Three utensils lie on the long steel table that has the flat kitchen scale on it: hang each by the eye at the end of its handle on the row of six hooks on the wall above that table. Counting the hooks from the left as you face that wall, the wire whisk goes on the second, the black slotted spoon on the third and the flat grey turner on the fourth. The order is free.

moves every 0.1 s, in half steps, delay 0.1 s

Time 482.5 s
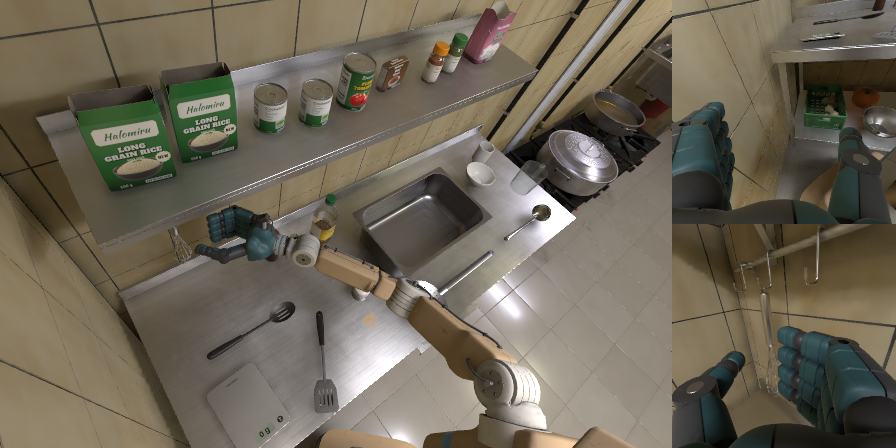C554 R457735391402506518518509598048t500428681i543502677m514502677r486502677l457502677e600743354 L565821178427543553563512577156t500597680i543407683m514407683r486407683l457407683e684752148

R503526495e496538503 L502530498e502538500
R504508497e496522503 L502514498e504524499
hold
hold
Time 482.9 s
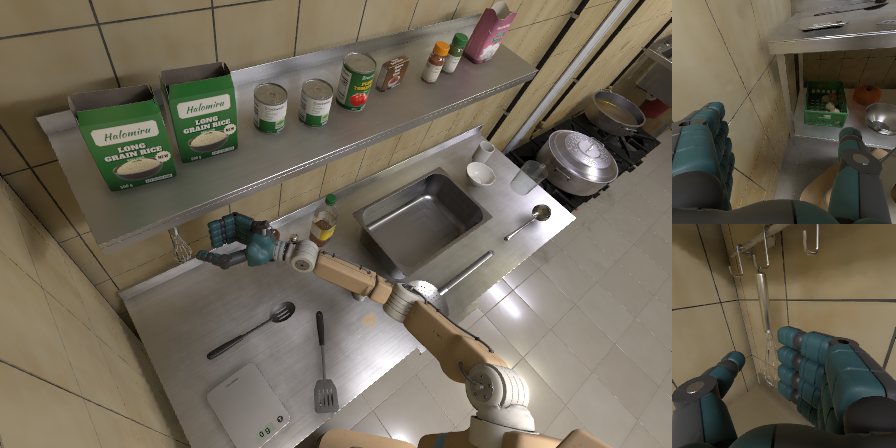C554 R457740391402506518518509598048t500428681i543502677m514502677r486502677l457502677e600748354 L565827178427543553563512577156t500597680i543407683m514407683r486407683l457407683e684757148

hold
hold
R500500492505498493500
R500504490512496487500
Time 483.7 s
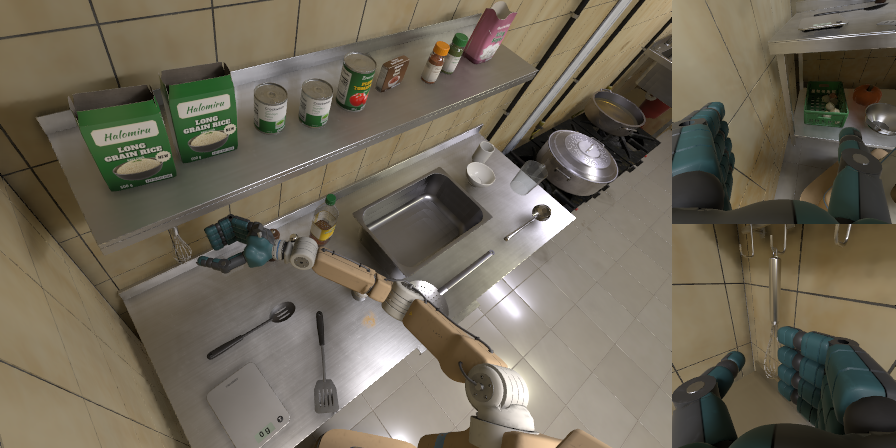C554 R456743389402517514513493599048t500428681i543502677m514502677r486502677l457502677e598746355 L565827178427543553563512577156t500597680i543407683m514407683r486407683l457407683e684757148

R506522470542476465500
R510526466546470464500
R511528463548464466500
R513528461547462468500
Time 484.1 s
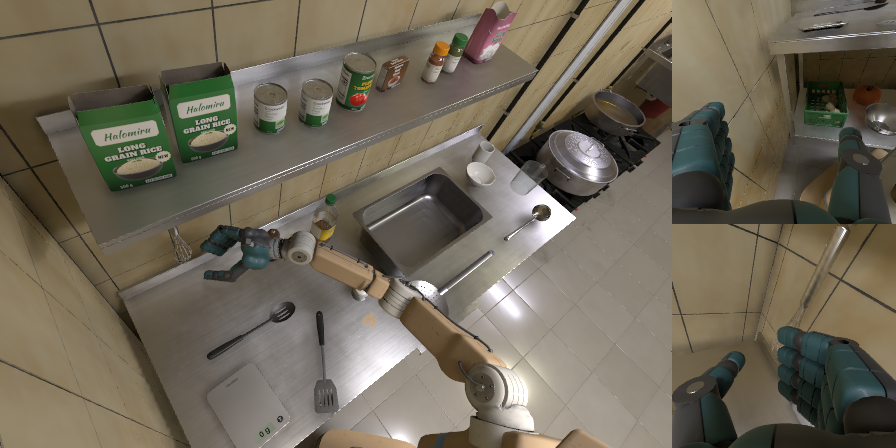C554 R457750382409541504486459590048t500428681i543502677m514502677r486502677l457502677e593742355 L565827178427543553563512577156t500597680i543407683m514407683r486407683l457407683e684757148

R514528458547458470500
R517528460548454474500
R515528460545454479500
R515530460543452481500
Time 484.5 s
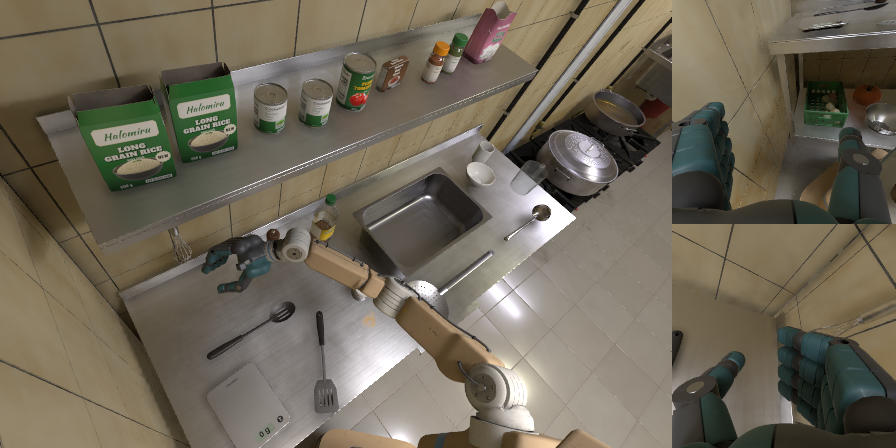C554 R460757375418557495454440565048t500428681i543502677m514502677r486502677l457502677e590740354 L565827178427543553563512577156t500597680i543407683m514407683r486407683l457407683e684757148

R515530460544450483500
R514532458544448483500
R515534460542448486500
R517534460542446486500
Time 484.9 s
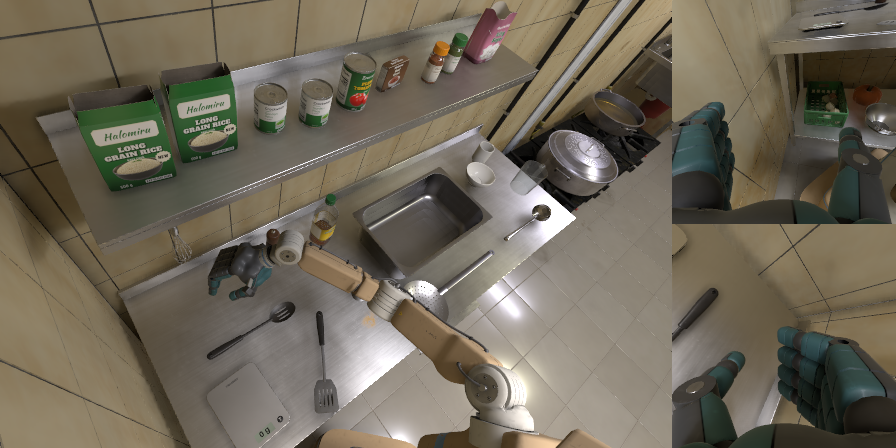C554 R463766365431572487427433516048t500428681i543502677m514502677r486502677l457502677e584741350 L565827178427543553563512577156t500597680i543407683m514407683r486407683l457407683e684757148

R517536462540446486500
R517534464538446488500
R518534466538444488500
R517534464537444489500
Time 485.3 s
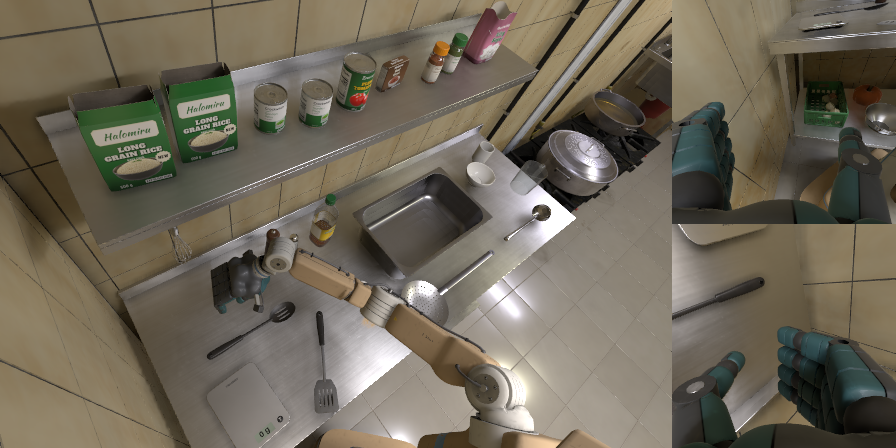C554 R467775358445582485425443465048t500428681i543502677m514502677r486502677l457502677e579742345 L565827178427543553563512577156t500597680i543407683m514407683r486407683l457407683e684757148

R515532464537444489500
R515530464537442489500
R516526466535442489500
R518524466533440490500
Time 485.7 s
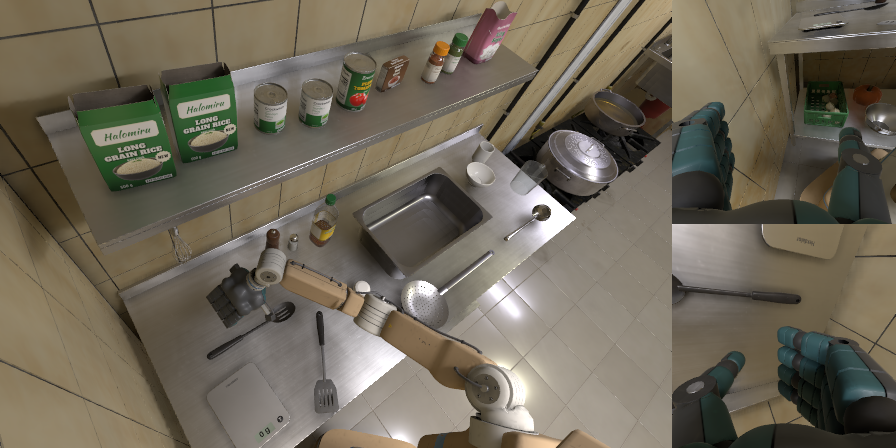C554 R469782351457589487442461428048t500428681i543502677m514502677r486502677l457502677e575744341 L565827178427543553563512577156t500597680i543407683m514407683r486407683l457407683e684757148

R518522466532440488500
R516520466532440488500
R514516467530442488500
R516516466528440486500
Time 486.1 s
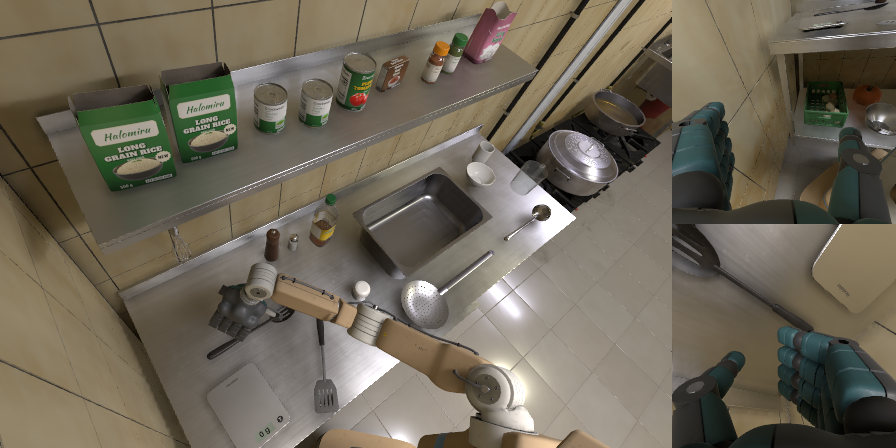C554 R473788345470595493479486403048t500428681i543502677m514502677r486502677l457502677e571747334 L565827178427543553563512577156t500597680i543407683m514407683r486407683l457407683e684757148

R516518466528438484500
R516520466528438484500
R514522469524444485500
R513526471519448484500
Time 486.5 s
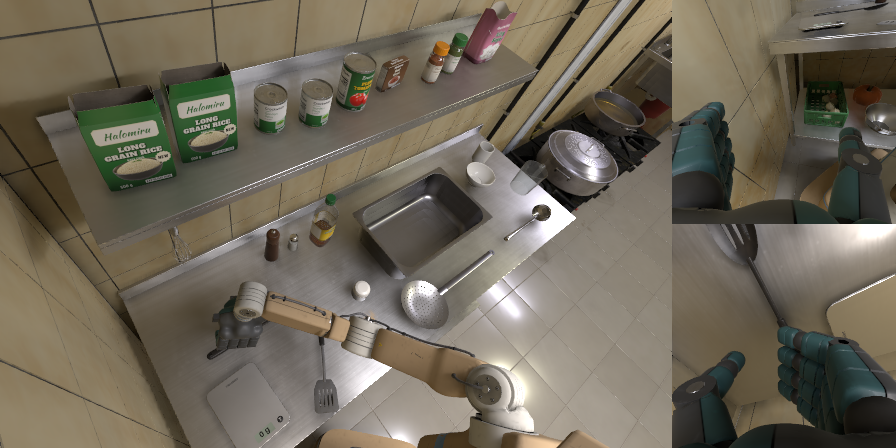C554 R477793337483599503530508405048t500428681i543502677m514502677r486502677l457502677e566750323 L565827178427543553563512577156t500597680i543407683m514407683r486407683l457407683e684757148

R511534475518456486500
R511540482514466489500
R508542488509478492500
R505534493504488497500
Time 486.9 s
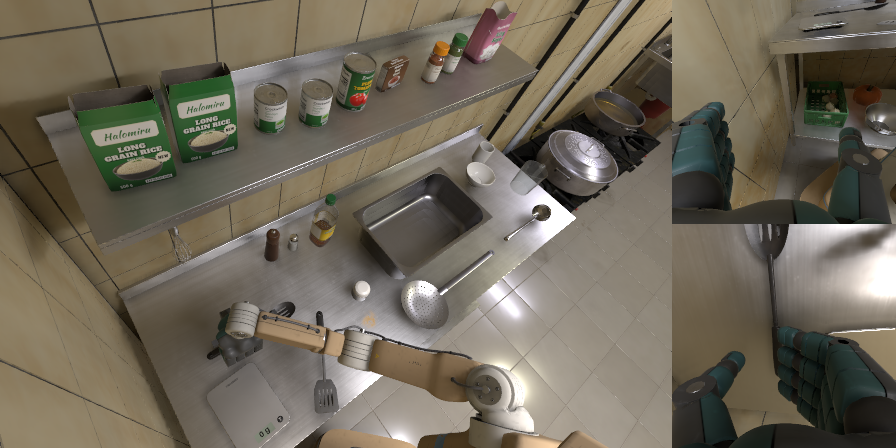C554 R479802333491599510558514420048t500428681i543502677m514502677r486502677l457502677e565753317 L565827178427543553563512577156t500597680i543407683m514407683r486407683l457407683e684757148

R504524497
R504514499
R502504500500500500500
hold
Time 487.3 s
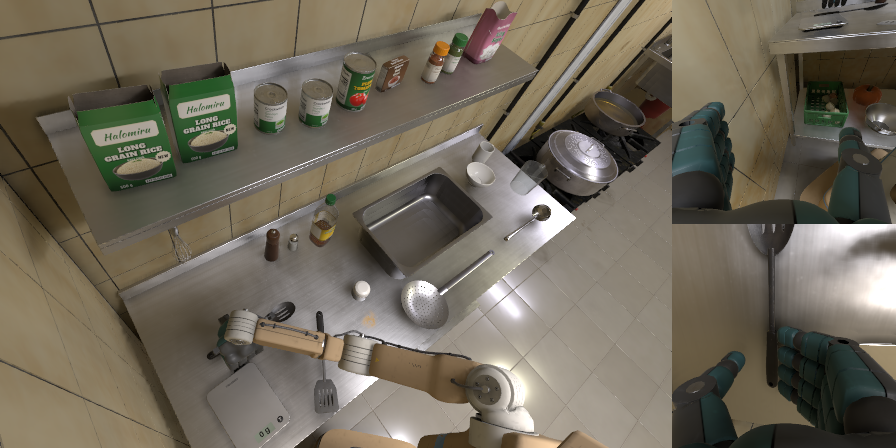C554 R479807332492599511561514422048t500428681i543502677m514502677r486502677l457502677e566754316 L565827178427543553563512577156t500597680i543407683m514407683r486407683l457407683e684757148

R502496498
hold
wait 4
R502498502
hold
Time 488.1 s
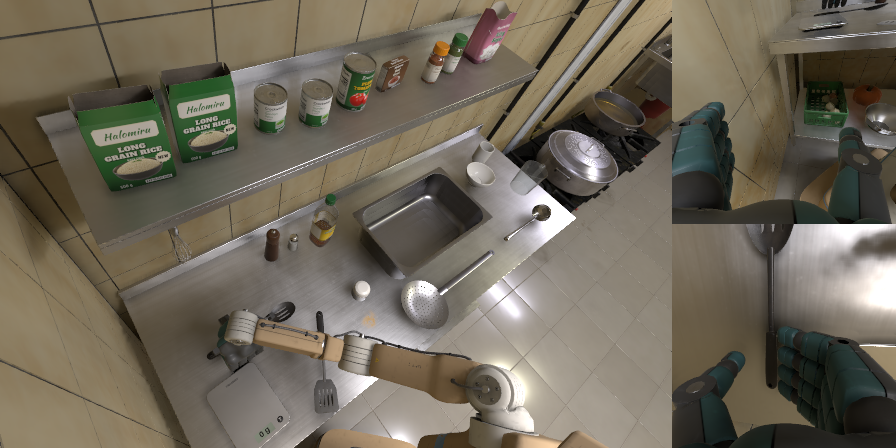C554 R479807332492599511561514422048t500428681i543502677m514502677r486502677l457502677e566754316 L565827178427543553563512577156t500597680i543407683m514407683r486407683l457407683e684757148

R502496502
hold
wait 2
R502500498
R500506498500502500500
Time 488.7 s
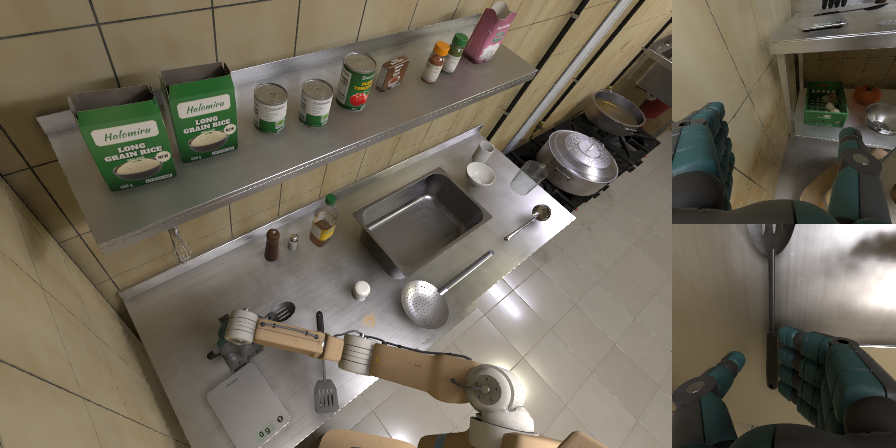C554 R479807333492599511561514422048t500428681i543502677m514502677r486502677l457502677e566754316 L565827178427543553563512577156t500597680i543407683m514407683r486407683l457407683e684757148

R500508500
R500506500500502500500
R502506500500502502500
R502508500500502502500
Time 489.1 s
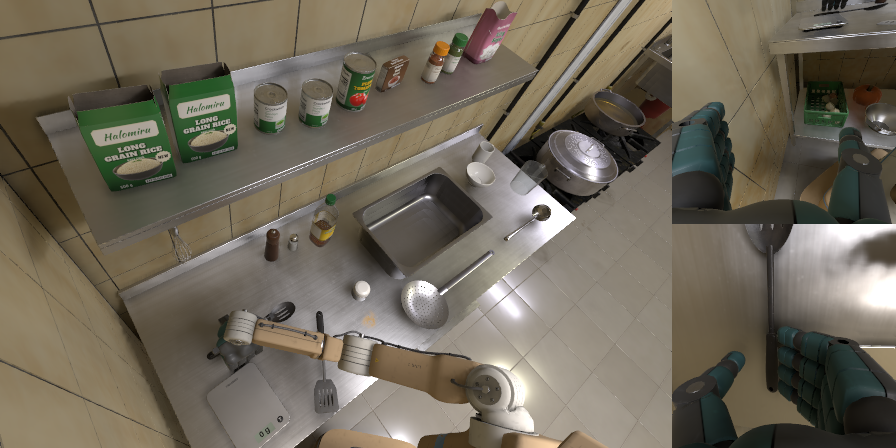C554 R479810333492599511560513421048t500428681i543502677m514502677r486502677l457502677e566754315 L565827178427543553563512577156t500597680i543407683m514407683r486407683l457407683e684757148

R502508500
R500506500
R500506500
R502508502
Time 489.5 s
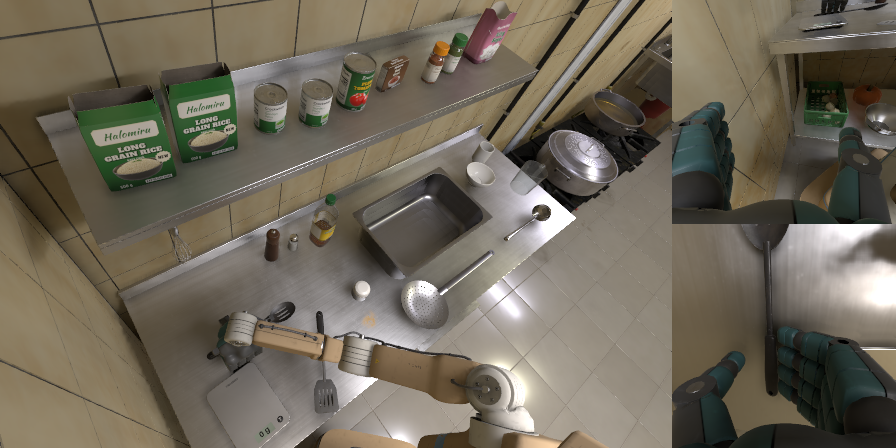C554 R478812333491599511560514421048t500428681i543502677m514502677r486502677l457502677e566754315 L565827178427543553563512577156t500597680i543407683m514407683r486407683l457407683e684757148

R502508502
R502506500
R500506500
R500506500
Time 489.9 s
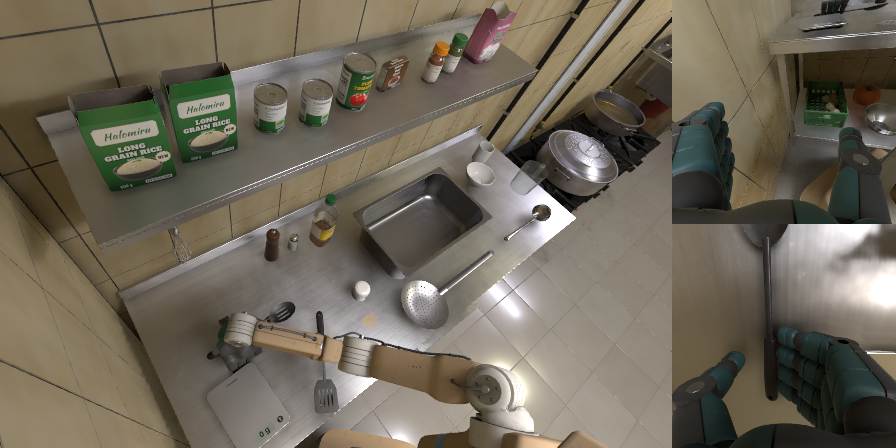C554 R478814333491599511560514421048t500428681i543502677m514502677r486502677l457502677e566754315 L565827178427543553563512577156t500597680i543407683m514407683r486407683l457407683e684757148

R502506500
R502496500
Ri500500501m500500501r500500501l500500501
R502496500i500501501
